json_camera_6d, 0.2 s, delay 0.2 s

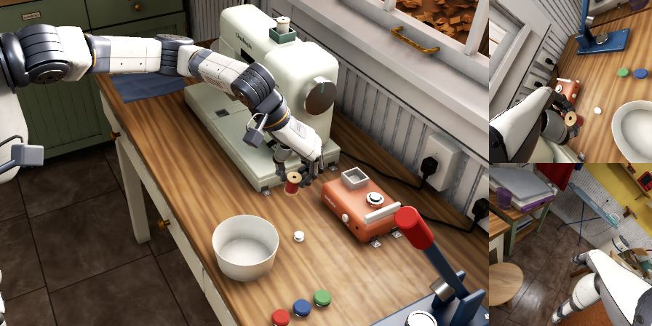R -263 195 544, 0 77 64, 47 57 -68, 96, tips 15 -12 123, 21 106 124, 4 106 125, -13 107 122, -28 104 102. L 96 30 982, -9 68 72, -98 -18 5, 22, tips 14 -28 124, 21 -66 125, 4 -65 125, -12 -60 122, -28 -63 109. Camera 799, 0 -77 -64
{"right": {"position": [-0.263, 0.195, 0.544], "rotation": [0.884, -0.300, 0.358, 0.467, 0.569, -0.677], "gripper": 0.096, "thumb": [0.015, -0.012, 0.123], "index": [0.021, 0.106, 0.124], "middle": [0.004, 0.106, 0.125], "ring": [-0.013, 0.107, 0.122], "little": [-0.028, 0.104, 0.102]}, "left": {"position": [0.096, 0.030, 0.982], "rotation": [-0.164, 0.706, -0.689, -0.982, -0.184, 0.045], "gripper": 0.022, "thumb": [0.014, -0.028, 0.124], "index": [0.021, -0.066, 0.125], "middle": [0.004, -0.065, 0.125], "ring": [-0.012, -0.060, 0.122], "little": [-0.028, -0.063, 0.109]}}

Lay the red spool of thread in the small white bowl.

{"right": {"position": [-0.262, 0.195, 0.544], "rotation": [0.884, -0.301, 0.357, 0.467, 0.568, -0.677], "gripper": 0.096, "thumb": [0.015, -0.012, 0.123], "index": [0.021, 0.106, 0.124], "middle": [0.004, 0.106, 0.125], "ring": [-0.013, 0.107, 0.122], "little": [-0.028, 0.104, 0.102]}, "left": {"position": [0.023, 0.061, 0.949], "rotation": [-0.440, 0.655, -0.614, -0.889, -0.413, 0.196], "gripper": 0.008, "thumb": [0.015, -0.039, 0.121], "index": [0.020, -0.059, 0.123], "middle": [0.004, -0.062, 0.124], "ring": [-0.012, -0.060, 0.122], "little": [-0.028, -0.063, 0.109]}}
